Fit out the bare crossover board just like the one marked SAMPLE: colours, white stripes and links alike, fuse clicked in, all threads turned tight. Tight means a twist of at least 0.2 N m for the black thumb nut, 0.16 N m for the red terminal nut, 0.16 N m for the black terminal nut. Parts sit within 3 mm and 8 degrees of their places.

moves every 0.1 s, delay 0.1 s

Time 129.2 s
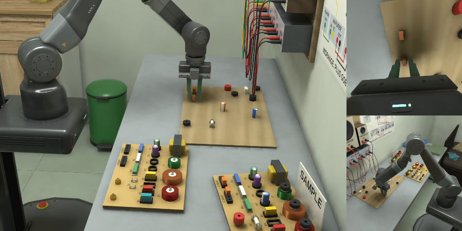C527 R519679631500600500600500493024e462548622

hold
R499499499500500500483
hold
hold
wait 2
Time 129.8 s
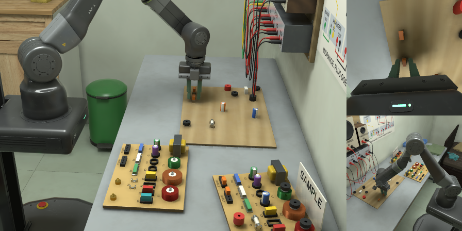C527 R519679631500600500600500493010e462548622

hold
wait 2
R499495500
R499490500
R499484499
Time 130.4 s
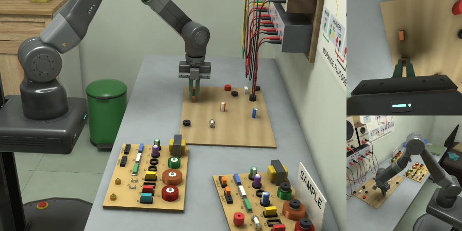C527 R519677631500600500600500493009e461547621

R499480499
R498475496
R494471491
R486475476
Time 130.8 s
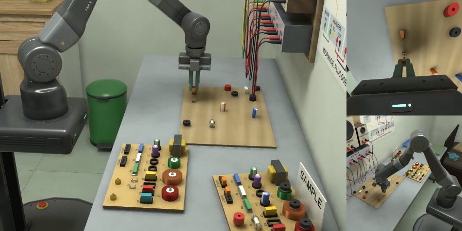C527 R518667629500600500600500493009e455541618

R477482461
R472491451
R469496447
R468499446500500500500
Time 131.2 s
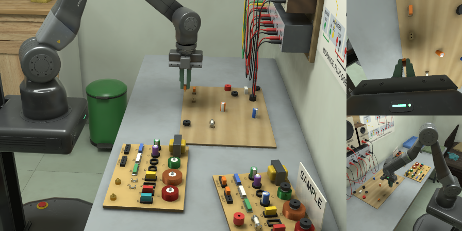C527 R505662607500600500600500493009e446533607

R468499446
R468500446
R469500446
R469499446
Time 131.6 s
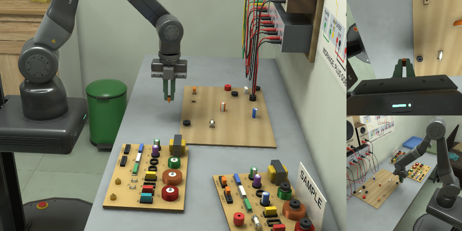C527 R494662587500600501600500493009e440529596

R469499446
R469500445
R469500445
R469500446
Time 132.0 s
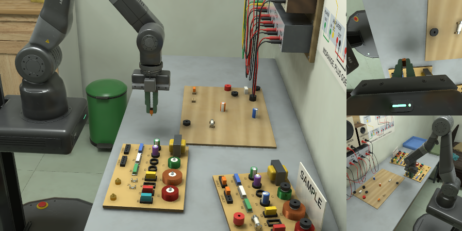C527 R480662564500600501600500493009e434526586

R469501447499500500500
R472505452
R477512460
R485519473
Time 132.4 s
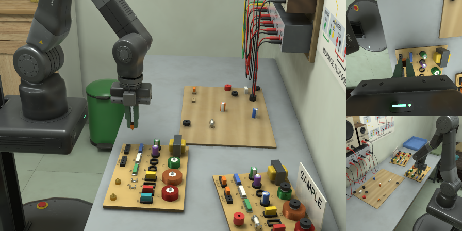C527 R467666543500600501600500493009e432527575

R492524486
R498523495
R500518499
R500510500
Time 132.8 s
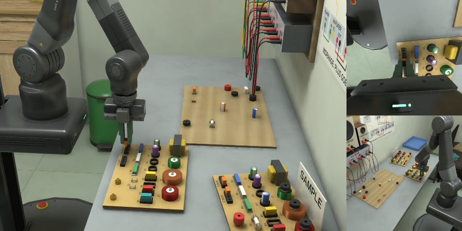C527 R466674540500600501600500493009e441531570

hold
hold
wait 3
R499500502
hold
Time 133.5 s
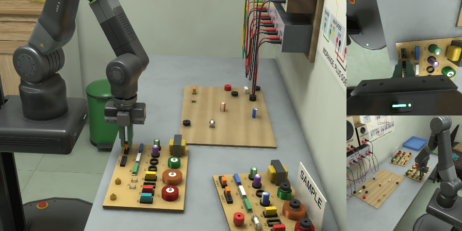C527 R466675540500600500600500493009e442532569

hold
hold
R500500500
R500501500
R500503500
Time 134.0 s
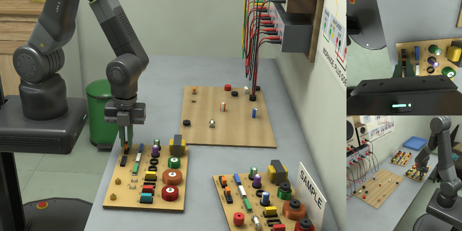C527 R466675540500600500600500493009e442532569

R499505500
R499506500
R500505501
R500503501
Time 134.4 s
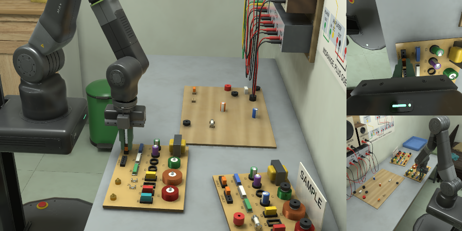C527 R466678540500600500600500493009e444533568

hold
hold
R499501500500500500510
hold
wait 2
